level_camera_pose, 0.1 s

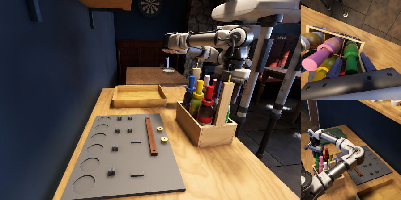R 305 230 562, -1 100 0, 66 1 -75, 56. Base. Camera 427, 1 40 92, 100 -2 0
R576557391499600500566501425056 B500500500

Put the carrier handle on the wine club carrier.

R576550391499600500566501425056
